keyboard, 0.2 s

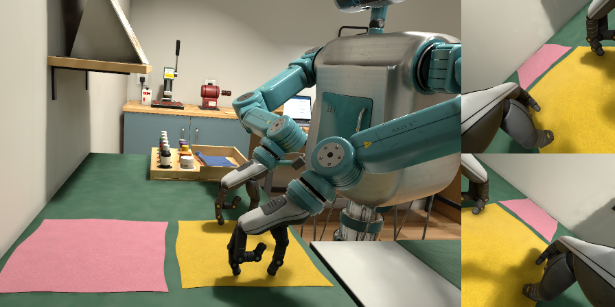R 39 314 720, 1 99 -11, -99 -1 -17, 28, tips 15 17 124, 15 77 125, 6 43 74. L 70 315 530, -2 100 3, 99 1 17, 29, tips 15 -17 124, 15 -77 125, 6 -44 74. Base. Camera 1131, 2 22 97, 100 -9 0

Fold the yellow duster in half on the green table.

R> f2 s1 thumb 1 -1 0 L> f1
